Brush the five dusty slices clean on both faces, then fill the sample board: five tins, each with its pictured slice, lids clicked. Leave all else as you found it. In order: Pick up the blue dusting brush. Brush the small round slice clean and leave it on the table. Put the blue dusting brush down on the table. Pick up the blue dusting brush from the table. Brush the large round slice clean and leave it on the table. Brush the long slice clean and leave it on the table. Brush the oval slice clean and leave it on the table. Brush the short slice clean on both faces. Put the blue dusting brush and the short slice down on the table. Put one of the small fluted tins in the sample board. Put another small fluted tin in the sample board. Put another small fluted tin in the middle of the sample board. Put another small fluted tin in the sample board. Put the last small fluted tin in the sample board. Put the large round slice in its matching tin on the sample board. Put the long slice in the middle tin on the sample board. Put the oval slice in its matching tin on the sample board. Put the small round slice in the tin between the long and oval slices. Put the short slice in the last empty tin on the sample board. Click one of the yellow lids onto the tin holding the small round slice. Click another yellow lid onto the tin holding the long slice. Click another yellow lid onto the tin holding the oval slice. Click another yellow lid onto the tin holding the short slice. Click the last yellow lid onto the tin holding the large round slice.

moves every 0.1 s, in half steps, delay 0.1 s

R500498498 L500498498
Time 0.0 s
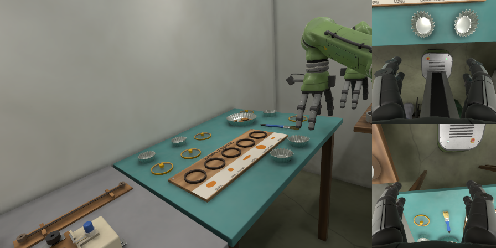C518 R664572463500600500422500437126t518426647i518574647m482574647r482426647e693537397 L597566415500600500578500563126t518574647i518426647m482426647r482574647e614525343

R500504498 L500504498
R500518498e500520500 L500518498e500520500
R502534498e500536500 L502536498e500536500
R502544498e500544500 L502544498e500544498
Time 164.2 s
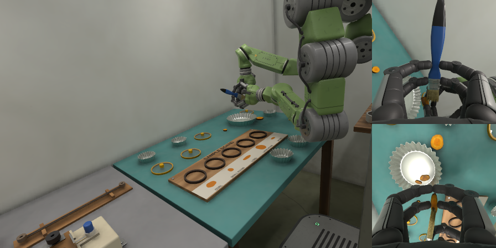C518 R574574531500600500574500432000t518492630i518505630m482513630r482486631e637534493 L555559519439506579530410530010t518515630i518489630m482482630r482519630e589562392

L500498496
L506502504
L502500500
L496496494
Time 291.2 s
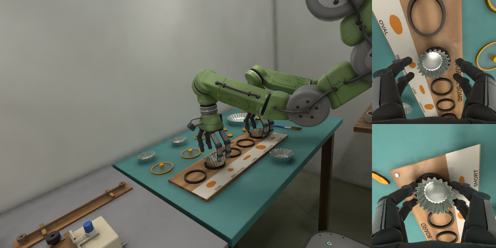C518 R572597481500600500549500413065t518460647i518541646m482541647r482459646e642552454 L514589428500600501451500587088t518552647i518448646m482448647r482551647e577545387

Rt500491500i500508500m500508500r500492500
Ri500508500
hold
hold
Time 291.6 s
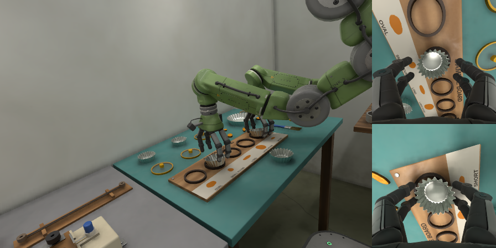C518 R572597481500600500549500413078t518453647i518546647m482547647r482453647e642552454 L514589428500600501451500587088t518552647i518448646m482448647r482551647e577545387

hold
hold
R500502500
R500504500
hold
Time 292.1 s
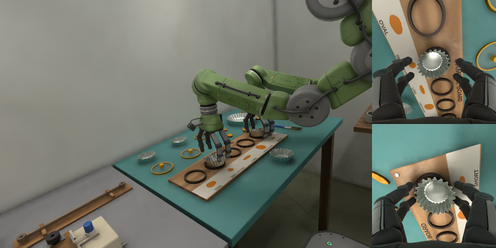C518 R572597481500600500549500413081t518451647i518548646m482548647r482452646e642552454 L514589428500600501451500587088t518552647i518448646m482448647r482551647e577545387

hold
Rt500501500i500499500m500499500r500501500
Rt500506500i500495500m500495500r500505500
hold
Rt500504500i500495500m500495500r500505500
Rt500502500i500495500m500495500r500505500
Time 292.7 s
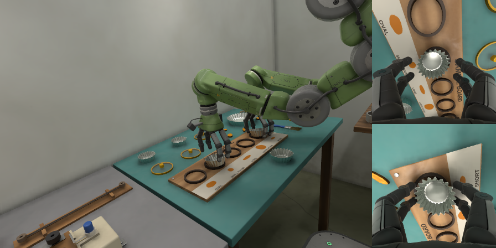C518 R572598481500600500549500413073t518456647i518545646m482545646r482455646e642552454 L514589428500600501451500587088t518552647i518448646m482448647r482551647e577545388

Ri500498500m500498500r500502500
Rt500513499i500481498m500481498r500519498
Rt500502500i500499500m500499500r500501500
Rt500505499i500491499m500491499r500511499
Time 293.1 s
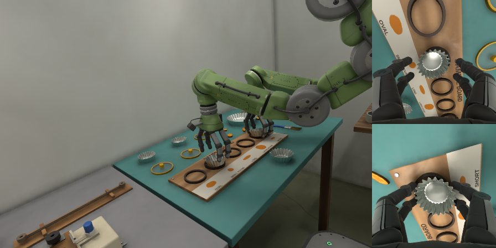C518 R572598481500600500549500413063t518460647i518539646m482539646r482459646e642552454 L514589428500600501451500587088t518552647i518448646m482448647r482551647e577545388

R504486496t500496500i500507501m500506501r500499500
R504468498
R502470498t500501500i500501500m500500501r500504500
R502494500t500501500i500501500m500501500r500501500
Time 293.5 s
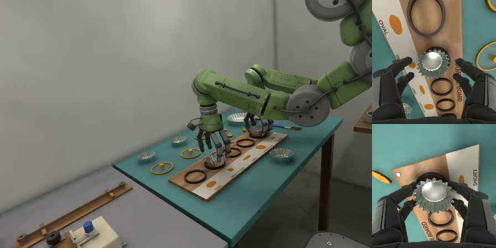C518 R572595481500600500549500413062t519460646i518538647m482538647r482461647e642551454 L514589428500600501451500587088t518552647i518448646m482448647r482551647e577545387

R502516500
R502522500t500502500i500497500m500497499r500503500
R502516500
Rt500499500i500501500m500501500r500499500
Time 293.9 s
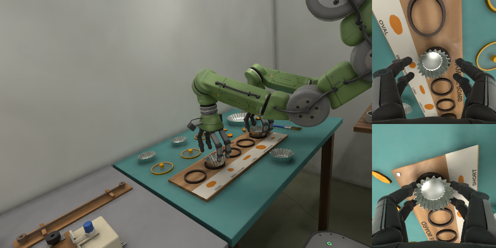C518 R572596481500600500549500413061t519461646i518538647m482538647r482462647e642551454 L514589428500600501451500587088t518552647i518448646m482448647r482551647e577545388

R502500498t500499500m500502500
hold
hold
hold
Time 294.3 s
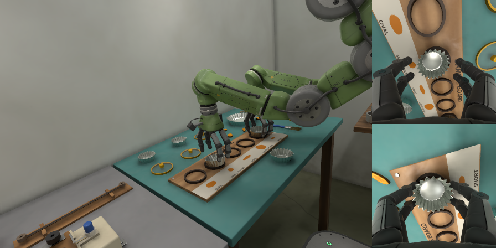C518 R572597481500600500549500413061t519461646i518538647m482538647r482461647e642552454 L514589428500600501451500587088t518552647i518448646m482448647r482551647e577545387

R508500502
R512500506500502500500
R510498504
Rt500499500i500502500m500502500r500499500
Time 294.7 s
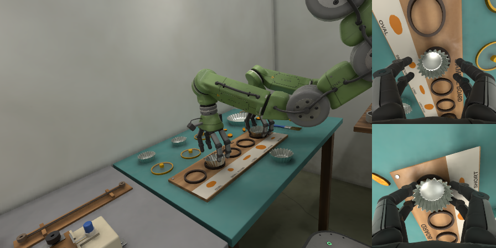C518 R573597482500600500548500413062t519461646i518539647m482538646r482461647e643552454 L514589428501600501451500587088t518552647i518448646m482448647r482551647e577545387

hold
Ri500501500
hold
Rt500494500i500505500m500506500r500495500
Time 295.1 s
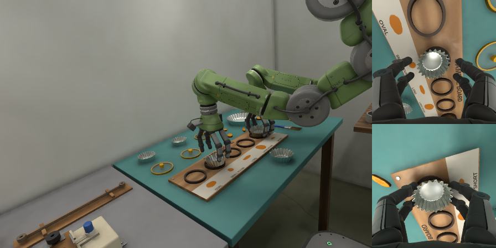C518 R573597482500600500548500412064t519460646i518540647m482540646r482459647e643552454 L514589428500600501451500587088t518552647i518448646m482448647r482551647e577545388

Rt500493500i500507500m500507500r500494500
Rr500494500
Rr500497500
hold
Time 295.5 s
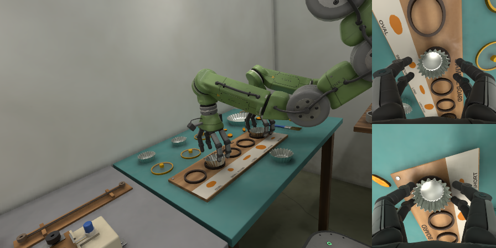C518 R573597482500600500548500412075t519454646i518546647m482546647r482454647e643552454 L514589428500600501451500587088t518552647i518448646m482448647r482551647e577545387

R502500500
R500500498
R494500496
R492498494
hold
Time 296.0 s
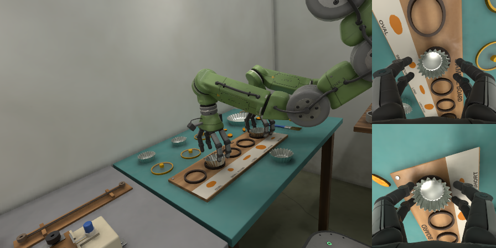C518 R573597482500600500548500412077t519454646i518547647m482547646r482453647e643552454 L514589428500600501451500587088t518552647i518448646m482448647r482551647e577545387

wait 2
Rt500498500i500502500m500502500r500498500
hold
Rt500498500m500502500r500498500
hold
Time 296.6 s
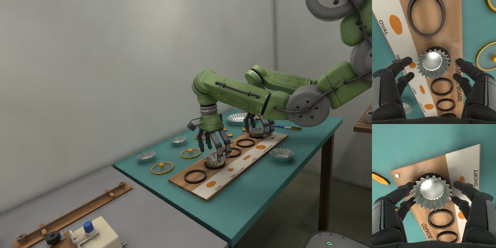C518 R572597481500600500548500412080t519452646i518548647m482548646r482452647e642552454 L514589428500600501451500587088t518552647i518448646m482448647r482551647e577545388

R498500504
R494502510
R492502512498498500500
hold
R500500502500500500500
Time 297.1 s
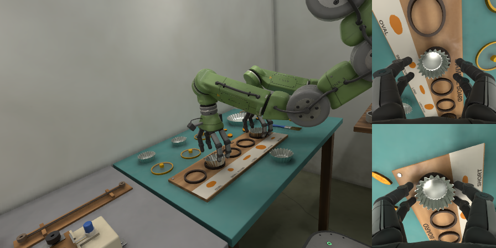C518 R571598483500600499548500413081t519451646i518548647m482549646r482452647e640552455 L514589428500600501451500587088t518552647i518448646m482448647r482551647e577545387

hold
R502498498
Rt500506500i500495500m500495500r500505500
hold
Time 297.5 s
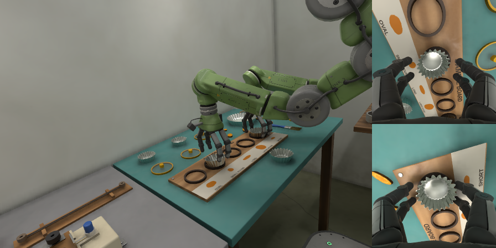C518 R571598483500600499548499413081t519451646i518548647m482549646r482452647e640552455 L514589428500600501451500587088t518552647i518448646m482448647r482551647e577545387

Ri500495500m500495500
Rt500504500i500495500m500495500r500505500
Rt500505500i500492500m500492500r500508500
Rt500519497i500473495m500473495r500527495
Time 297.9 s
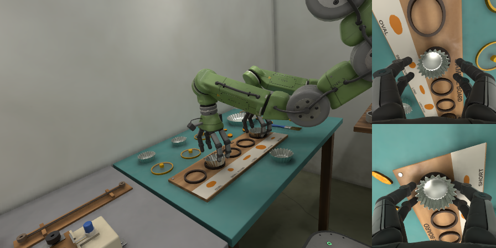C518 R570598483500600499548499413070t519457646i518543647m482543646r482457647e640552455 L514589428500600501451500587088t518552647i518448646m482448647r482551647e577545388

Rt500504500i500494500m500494500r500506500
Rt500496500i500502500m500503500r500494500
Rt500492501i500503500r500493500
Rt500494501i500503500m500504500r500494500
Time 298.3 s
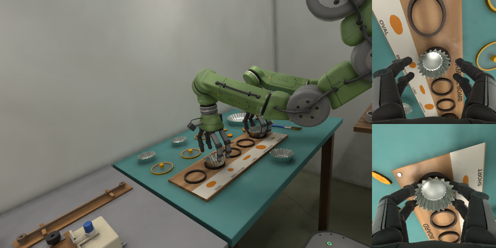C518 R571598483500600499548499413058t519464646i518538647m482538646r482464646e640552455 L514589428500600501451500587088t518552647i518448646m482448647r482551647e577545387

Rt500498500m500502500r500498500
Rt500501500
R502486498i500499500
R502466498t500501500
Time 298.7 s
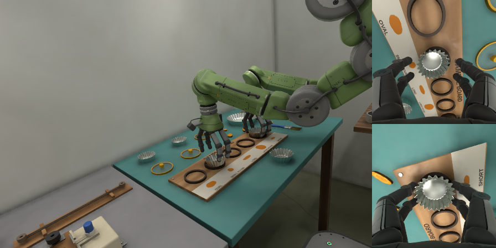C518 R570598483500600499548499413066t519459646i518541647m482541646r482459646e640552455 L514589428500600501451500587088t518552647i518448646m482448647r482551647e577545388

R506466496
R510492490
R512516488
R508524492
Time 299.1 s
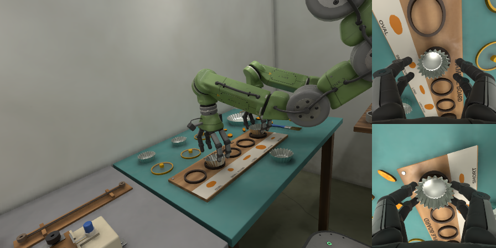C518 R571593482500600500548500413065t519460647i518540647m482541646r482459646e641550455 L514589428500600501451500587088t518552647i518448646m482448647r482551647e577545388

R504520498
hold
R500502500
hold
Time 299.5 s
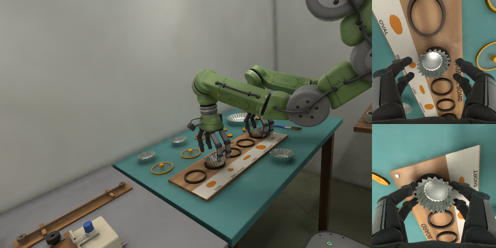C518 R572597482500600499549499413064t519460647i518540647m482541646r482459646e642552454 L514589428500600501451500587088t518552647i518448646m482448647r482551647e577545388

hold
R504498492
R504498486502500500500
hold
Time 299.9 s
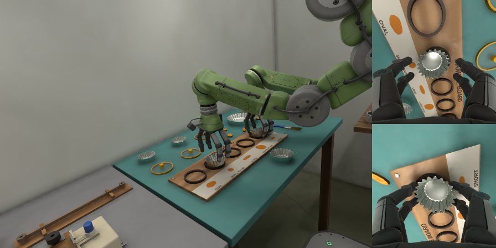C518 R572597481500600499548499413064t519460647i518540647m482541646r482459646e642552454 L514589428500600501451500587088t518552647i518448646m482448647r482551647e577545388

hold
hold
Rt500494500i500506500m500505500r500495500
Rt500493500i500507500m500506500r500494500
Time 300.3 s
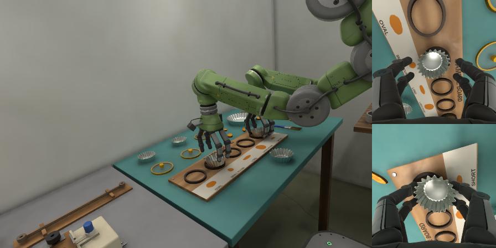C518 R572597480500600500549500413064t519460647i518540647m482541646r482459646e643552453 L514589428500600501451500587088t518552647i518448646m482448647r482551647e577545387

hold
hold
hold
hold
R502500502
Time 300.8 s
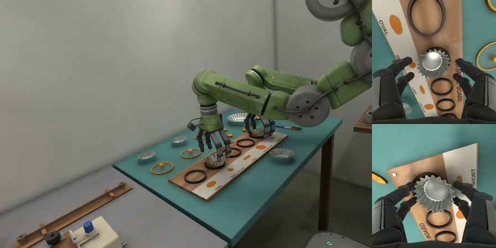C518 R572597480500600500548500413078t519453647i518547647m482546646r482454646e643552453 L514589428500600501451500587088t518552647i518448646m482448647r482551647e577545387

R500500508
R500498508
hold
hold
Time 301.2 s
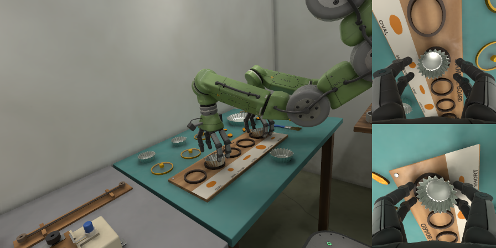C518 R572597481500600500548500413078t519453647i518547647m482546646r482453646e642552454 L514589428500600501451500587088t518552647i518448646m482448647r482551647e577545387

R502500500
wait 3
Rt500498500i500502500m500503500r500498500
hold
Rr500498500
hold
R506500498
R510500498
R510500498
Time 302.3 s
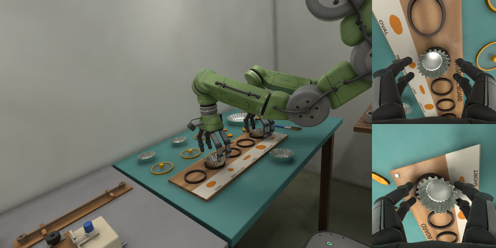C518 R572597481500600500548500413081t519451647i518548647m482549646r482452646e642552454 L514589428500600501451500587088t518552647i518448646m482448647r482551647e577545388

R506500498
R504500498
hold
hold
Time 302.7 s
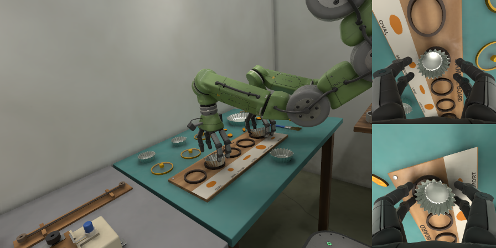C518 R574598481500600500548500413081t519451647i518548647m482549646r482452646e643552453 L514589428500600501451500587088t518552647i518448646m482448647r482551647e577545387

Rt500506500i500495500m500494500r500505500
hold
Ri500495500r500505500
Rt500503500i500495500m500495500r500501500
Rt500503500i500494500m500494500r500507500
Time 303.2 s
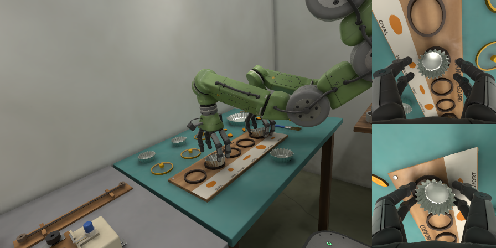C518 R573598481500600500548500413071t519457647i518544647m482544646r482454646e643552453 L514589428500600501451500587088t518552647i518448646m482448647r482551647e577545387

Rt500517498i500475496m500475496r500527497
Rt500530493i500457487m500457487r500547488
Rt500498500i500505500m500504500r500502500
Rt500486502i500519503m500516503r500487502
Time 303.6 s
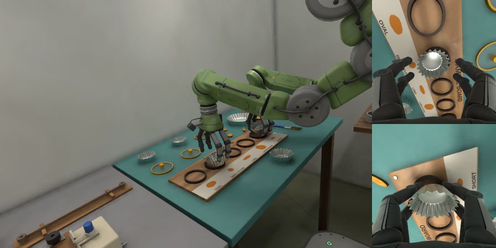C518 R574598481500600500548500413020t519478643i518514641m482516641r482482642e643552453 L514589428500600501451500587088t518552647i518448646m482448647r482551647e577545387

Rt500482504i500527506
Rt500494501m500511501r500489501
Ri500503500
R502488500
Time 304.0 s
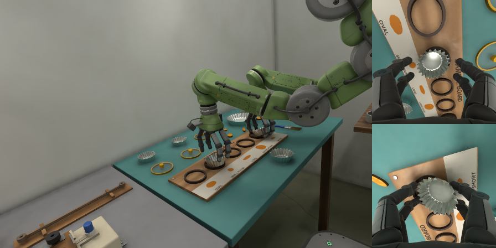C518 R574597481500600500548500413064t519460647i518540647m482540647r482462647e643552453 L514589428500600501451500587088t518552647i518448646m482448647r482551647e577545387

R502468500r500497500
R498468500r500499500
R492492502
R492514502498500500500
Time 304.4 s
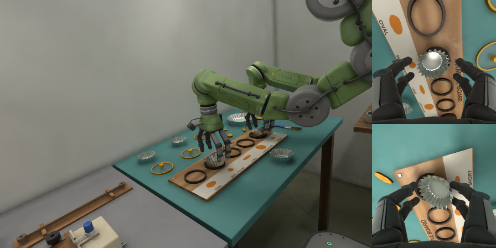C518 R573593481500600500548500413064t519460647i518540647m482540647r482460647e643550454 L514589428500600501451500587088t518552647i518448646m482448647r482551647e577545388

R496522502
R502520500
hold
hold
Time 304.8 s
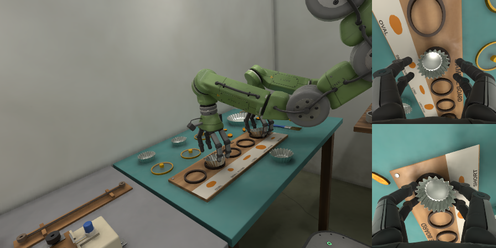C518 R572597481500600499548499413065t519460647i518540647m482540647r482460647e642552454 L514589428500600501451500587088t518552647i518448646m482448647r482551647e577545387

hold
R498500508502500500500
R496500516
R498500512
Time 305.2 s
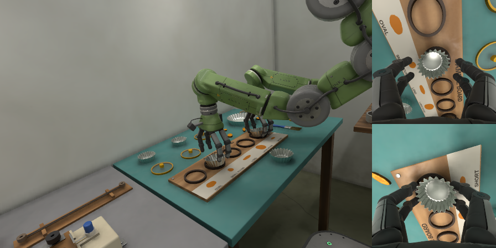C518 R572597483500600500548500413065t519460647i518540647m482540647r482460647e642552454 L514589428500600501451500587088t518552647i518448646m482448647r482551647e577545387

hold
hold
hold
Rt500494500i500506500m500506500r500494500
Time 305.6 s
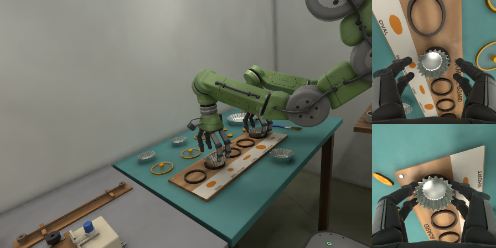C518 R571597484500600500548500413065t519460647i518540647m482540646r482460647e641552455 L514589428500600501451500587088t518552647i518448646m482448647r482551647e577545388

Rt500493500i500507500m500507500r500493500
Ri500506500r500494500
hold
R504498494
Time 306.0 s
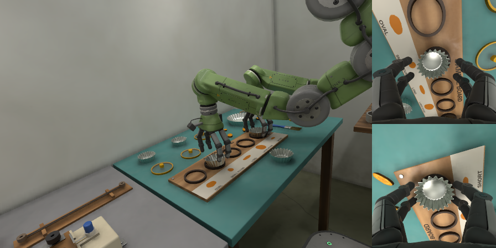C518 R571597484500600500548500413077t519453647i518546647m482546647r482454647e641552455 L514589428500600501451500587088t518552647i518448646m482448647r482551647e577545388

R506498486
R506500486
R504500492
hold
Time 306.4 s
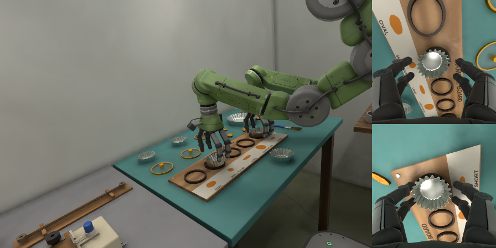C518 R572597482500600500548500412078t519453647i518547647m482547647r482453647e642552454 L514589428500600501451500587088t518552647i518448646m482448647r482551647e577545388

hold
hold
R500500504t500495500i500505500m500505500r500495500 L502518498
R500498510 L502536498
R500498508 L500538502
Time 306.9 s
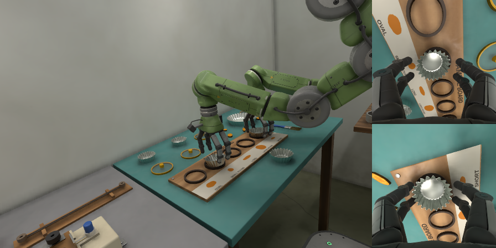C518 R572597482500600500548500413082t519450647i518549647m482549647r482451647e642552454 L514592428501600500451500587088t518552647i518448646m482448647r482551647e577546387

R500494502 L498528506
R502470500 L496516510
R502444500 L494504512
R502454500 L494498514
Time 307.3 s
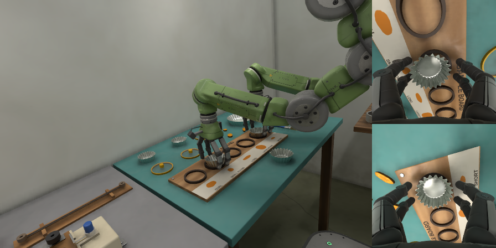C518 R572593483500600500548500413087t519448647i518551647m482551647r482449647e641551455 L513597429501600500451500587088t518552647i518448646m482448647r482551647e577549388

L496498512
R502498498500500500500 L502500500
L508500490
L508498488
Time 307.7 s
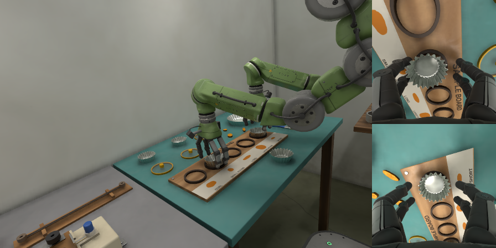C518 R572589483500600500548500413087t519448647i518551647m482552647r482448647e640548455 L512597431501600500451500587088t518552647i518448646m482448647r482551647e575549389

L504498492
L502498496
hold
hold
hold
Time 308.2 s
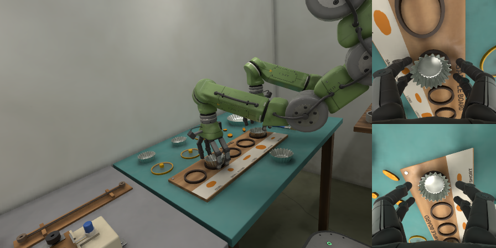C518 R572589483500600500548500413087t519448647i518551647m482552647r482448647e640548455 L513597429500600501451500587088t518552647i518448646m482448647r482551647e576549388

hold
L504498500
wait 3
L498498506
L496498512
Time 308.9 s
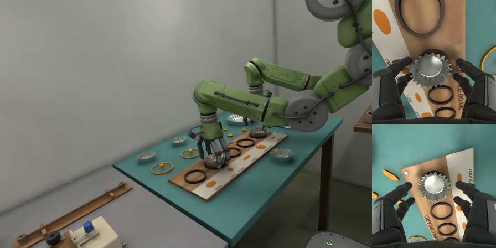C518 R572589483500600500548500413087t519448647i518551647m482552647r482448647e640548455 L513597430500600501451500587088t518552647i518448646m482448647r482551647e576549388

L494498514
L494500512
L496500506
L500498500
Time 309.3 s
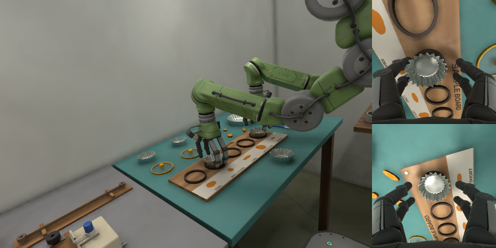C518 R572589483500600500548500413087t519448647i518551647m482552647r482448647e640548455 L512597432501600500451500587088t518552647i518448646m482448647r482551647e574549390

L508496490
L514498482
L512498484
L506500492
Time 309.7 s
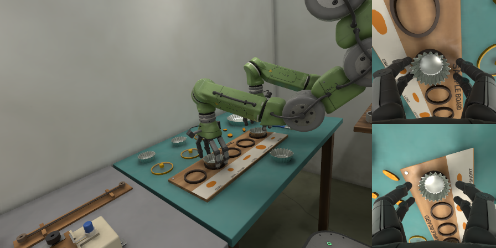C518 R572589483500600500548500413087t519448647i518551647m482552647r482448647e640548455 L513597431500600501451500587088t518552647i518448646m482448647r482551647e576549389

hold
L502500498
hold
hold
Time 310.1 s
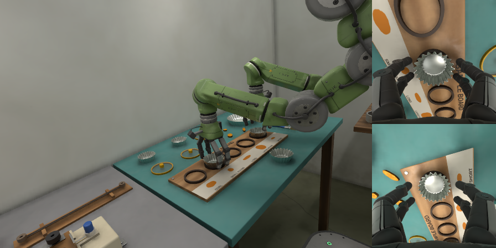C518 R572589483500600500548500413087t519448647i518551647m482552647r482448647e640548455 L513597430500600501451500587088t518552647i518448646m482448647r482551647e576549388

R514480516 L502470500
R528462536 L496444508
R543464557e516464510 L478446534e486484510
R553482569e514478504 L459464560e441474547
